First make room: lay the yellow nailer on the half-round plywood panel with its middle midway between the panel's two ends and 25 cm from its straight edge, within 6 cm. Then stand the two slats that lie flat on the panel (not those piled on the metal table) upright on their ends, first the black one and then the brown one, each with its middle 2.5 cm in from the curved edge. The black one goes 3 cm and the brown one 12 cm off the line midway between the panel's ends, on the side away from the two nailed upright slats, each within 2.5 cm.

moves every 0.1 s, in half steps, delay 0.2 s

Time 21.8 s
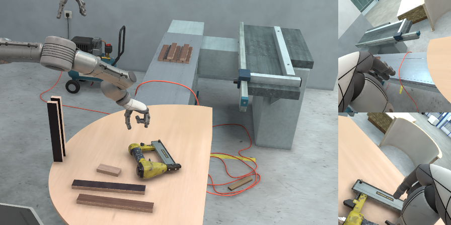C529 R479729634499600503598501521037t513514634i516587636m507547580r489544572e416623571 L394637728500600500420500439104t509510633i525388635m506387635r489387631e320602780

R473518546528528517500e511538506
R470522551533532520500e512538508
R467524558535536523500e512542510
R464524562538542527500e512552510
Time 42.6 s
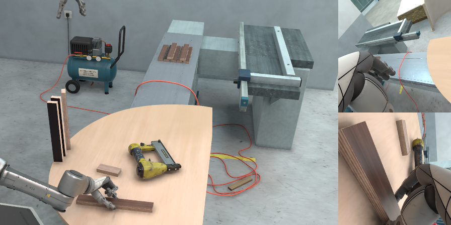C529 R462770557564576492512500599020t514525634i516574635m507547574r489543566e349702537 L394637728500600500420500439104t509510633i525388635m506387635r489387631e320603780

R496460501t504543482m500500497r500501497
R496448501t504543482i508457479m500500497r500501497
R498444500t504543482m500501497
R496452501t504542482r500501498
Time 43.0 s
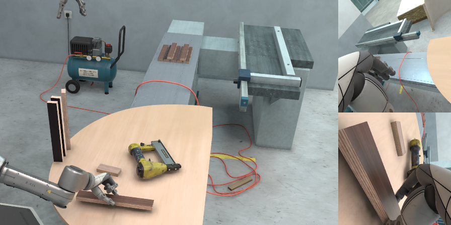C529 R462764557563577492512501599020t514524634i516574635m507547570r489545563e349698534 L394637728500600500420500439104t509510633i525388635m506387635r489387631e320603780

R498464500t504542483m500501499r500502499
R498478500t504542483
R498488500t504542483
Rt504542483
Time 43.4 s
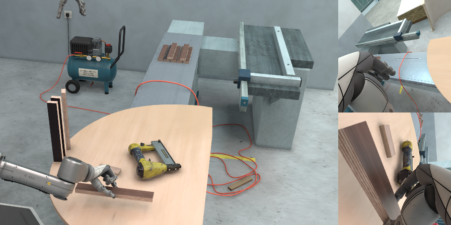C529 R462755557563577492512501599020t514525634i517574635m507548568r489546560e348691530 L394637728500600500420500439104t509510633i525388635m506387635r489387631e320603780

Rt504542483
Rt504542483
R496494503t504542483
R494488511501502504500t504542483
R491478524502502510500t504542483
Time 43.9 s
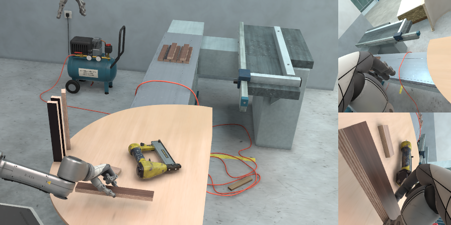C529 R462755557563577492512500599020t514525634i517574635m507548568r489547560e348691530 L394637728500600500420500439104t509510633i525388635m506387635r489387631e320603780

R485462546506502517500t504542483
R481448565507504525500t504542483e537432480
R477440576508504531500t504542483e547418482
R476436582511504533500t504542483
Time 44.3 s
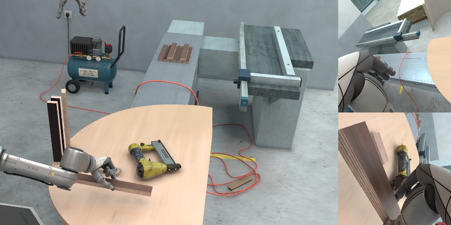C529 R460751563557582492514499599020t514525634i517574635m507548568r489547560e350684527 L394637728500600500420500439104t509510633i525388635m506387635r489387631e320603780

R476436584511504534500t504542483
R476438584511506534500t504542483
R474444585511506534500t504542483
R474448585511504536500t504542483
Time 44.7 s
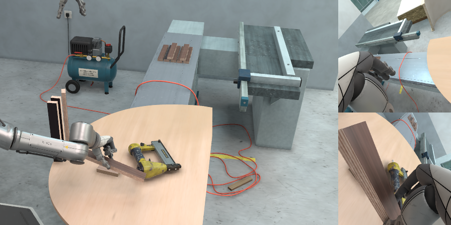C529 R454737582533594497519496598020t514525634i517574635m507548568r489547560e361665524 L394637728500600500420500439104t509510633i525388635m506387635r489387631e320603780

R476454584511504536500t504542483
R477458586511504534500t504542483
R477464586511506534500t504542483
R476470584511506534500t504542483
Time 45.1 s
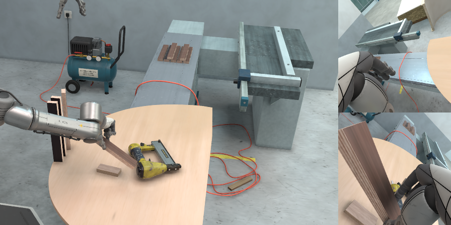C529 R448728601507600504524495597020t514525634i517574635m507548568r489547560e374650528 L394637728500600500420500439104t509510633i525388635m506387635r489387631e320603780

R476476584511506534500t504542483e552508534 Le504502499
R474480585511506534500t504542483e548528533 Le504502499
R474486585511504534500t504542483
R476492584511504533500t504542483
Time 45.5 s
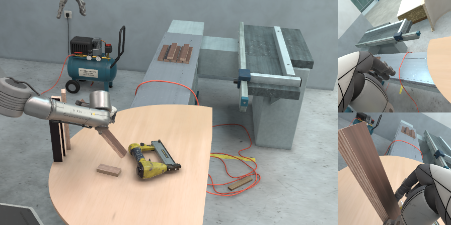C529 R443722620481598511530495595020t514525634i517574635m507548568r489547560e386646535 L394637729500600500420500439104t509510633i525388635m506387635r489387631e320603780

R477498586511506533500t504542483
R477500586511506534500t504542483
R474502585511506534500t504542483
R472504585511506533500t504542483
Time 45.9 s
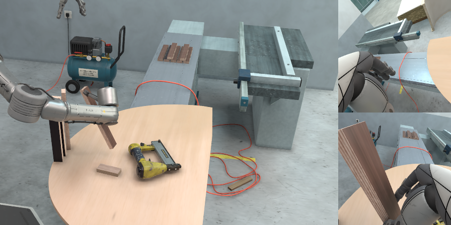C529 R437721639457588519534496594020t514525634i517574635m507548568r489547560e395655543 L394637728500600500420500439104t509510633i525388635m506387635r489387631e320603780

R465506587511504533500t504542483
R454508585508500531500t504542483e523570551
R436510576507494525500t504542483
R421514563506488517500t504542483
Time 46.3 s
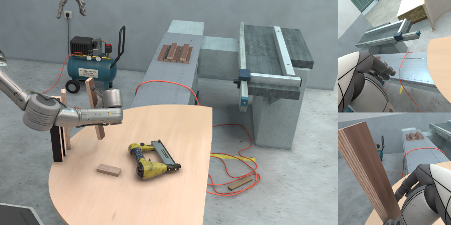C529 R430722658437573527538499593020t514525634i517574635m507548568r489547560e402669553 L394637729500600500421500439104t509510633i525388635m506387635r489387631e320603780

R415514544502482510500t504542483
R417516531500480502500t504542483
R433524520500484500500t504542483
R452528514500488500500t504542483
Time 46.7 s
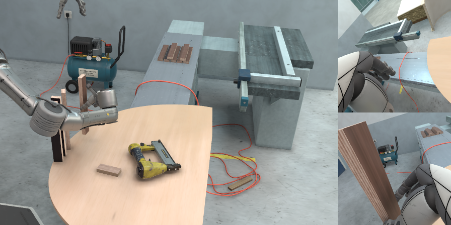C529 R414726670426564521528501596020t514525634i517574635m507548568r489547560e405679560 L394637729500600500420500439104t509510633i525388635m506387635r489387631e320603780

R475526507t504542483
R490520502t504542483
R496510499t504542483
Rt504542483
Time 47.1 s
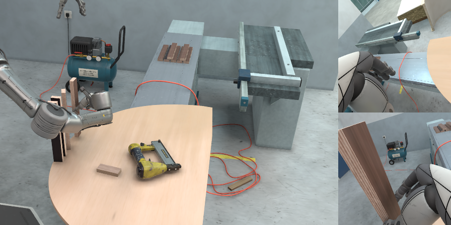C529 R405732672425564515521501598020t514525634i517574635m507548568r489547560e405683563 L394637728500600500420500439104t509510633i525388635m506387635r489387631e320603780

Rt504542483
Rt504542483
R498498500t504539485i506459482
R498502500502500500500t502531490i504466487
R498506500t501525493i503473491
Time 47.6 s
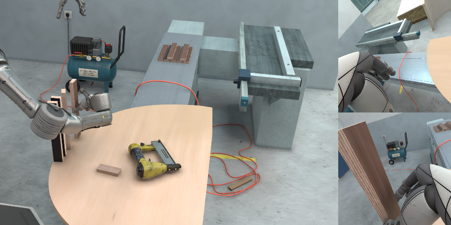C529 R405733672425565516521501598020t514525634i517574635m507548568r489547560e404684563 L394637728500600500420500439104t509510633i525388635m506387635r489387631e320603780

R498508498502500500500t501521495i500476493
R496510499t501519496i497480494
R496508501t501517496i501482495
R496508501t501517497i502484496
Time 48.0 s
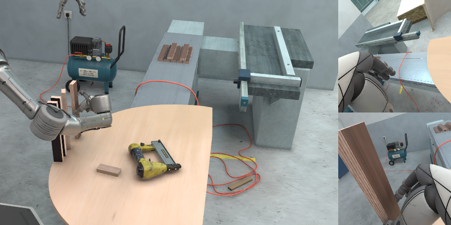C529 R405734672425564516521499598021t514523634i517573636m507548568r489547560e404685563 L394637728500600500420500439104t509510633i525388635m506387635r489387631e320603780

R496496499t501515497i502486496
R496496499t501515497
Rt501515497
Rt501515497
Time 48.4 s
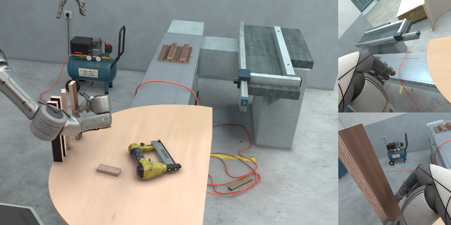C529 R405735672425564516521499598022t514522634i516573635m507548568r489547560e404686564 L394637729500600500420500439104t509510633i525388635m506387635r489387631e320603780

Rt501515497
Rt501515497
Rt500514497i502487497
R498500500t500514497
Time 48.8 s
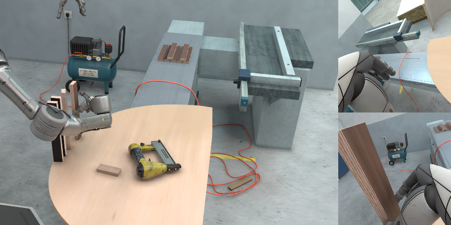C529 R405735672425564516521499598022t514523634i516573635m507548568r489547560e404686563 L394637728500600500420500439104t509510633i525388635m506387635r489387631e320603780

R498502500t500513497
Rt500513497
Rt500513498
Rt500513498i502488497
Rt500513498
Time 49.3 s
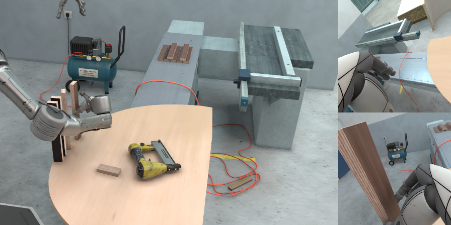C529 R405735672425564517521499598022t514522634i516573635m507548568r489547560e404686564 L394637728500600500420500439104t509510633i525388635m506387635r489387631e320603780

R498498500t500513498
Rt500513498
Rt500513497
Rt500513497
Rt500513497
Rt500513498
Rt500513498
Rt500513498
Rt499510498i501490498
Rt500504499i501496499
Rt500499500i500501500
hold
Rt500499500
Ri500501500
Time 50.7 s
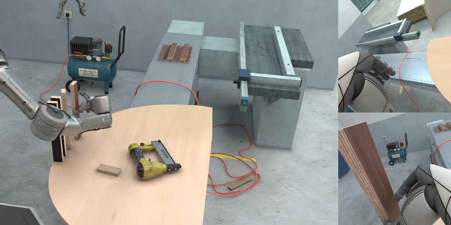C529 R405735672425564516521499598024t514521634i516575635m507548568r489547560e404686564 L394637728500600500420500439104t509510633i525388635m506387635r489387631e320603780

Rt500498500i500503500
Rt499494500i500509500m500499503r500499503
Rt499492500i500511500m500499506r500499505
Rt499493500i500510500m500500506r500499506
Rt499497500i500505500m500500507r500499506
Rm500500506r500498505
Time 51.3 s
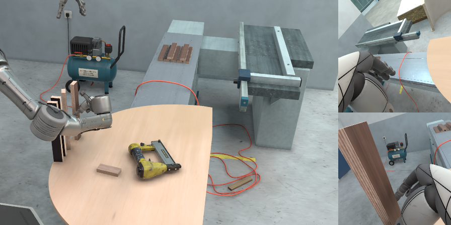C529 R405735672425564516521499598034t513515634i516584636m507547571r489546563e404686564 L394637728500600500420500439104t509510633i525388635m506387635r489387631e320603780

Rt500501500r500498504
Rm500500502
hold
hold
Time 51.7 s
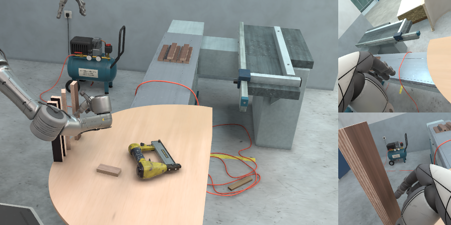C529 R405735672425564516521499598039t512512634i516589636m507547579r489544571e404686564 L394637728500600500420500439104t509510633i525388635m506387635r489387631e320603780

R497498496
R498498492
R508496490
R521492492
R543486489
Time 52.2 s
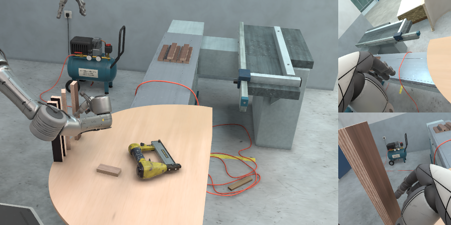C529 R406735671425564516521499598039t512513634i516589636m507547580r489543571e403686563 L394637728500600500420500439104t509510633i525388635m506387635r489387631e320603780

R561478488
R567456486
R563438487
R553428487
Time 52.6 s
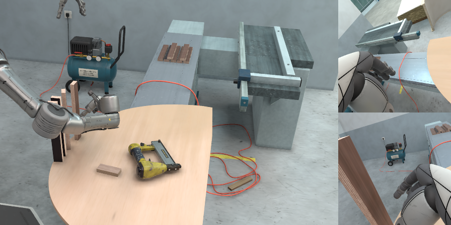C529 R417731669425564517521499598039t512513634i516589636m507547580r489543571e405684564 L394637728500600500420500439104t509510633i525388635m506387635r489387631e320603780

R543426489
R535434491
R525450495
R516466497
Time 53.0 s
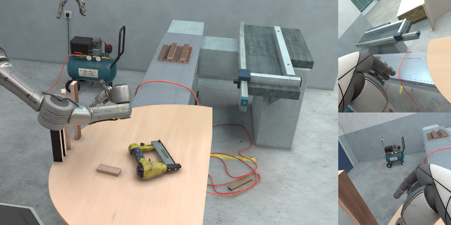C529 R428717666425564517521499598039t512513634i516589636m507547580r489543571e410676566 L394637728500600500420500439104t509510633i525388635m506387635r489387631e320603780

R510478498
hold
hold
hold
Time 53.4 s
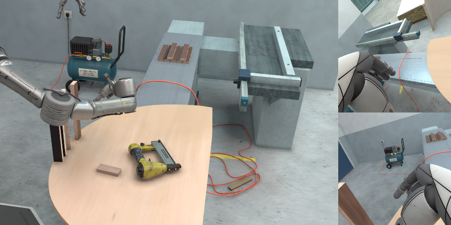C529 R432710665425564517521499598039t512513634i516589636m507547580r489543571e412672566 L394637728500600500420500439104t509510633i525388635m506387635r489387631e320603780

R496498501
hold
hold
hold
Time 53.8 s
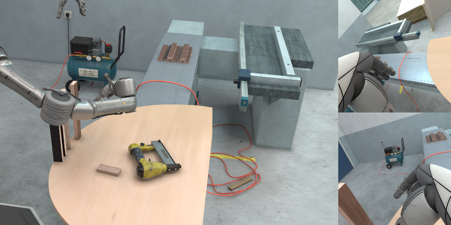C529 R432710665425564516521499598039t512513634i516589636m507547580r489543571e412671567 L394637728500600500420500439104t509510633i525388635m506387635r489387631e320603780

hold
hold
hold
hold
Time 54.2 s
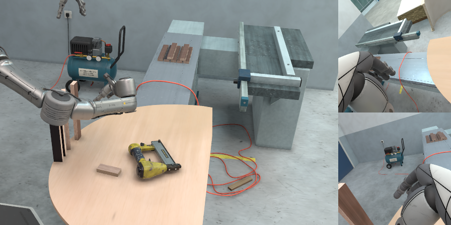C529 R432710665425564516521499598039t512513634i516589636m507547580r489543571e412671567 L394637728500600500420500439104t509510633i525388635m506387635r489387631e320603780

done
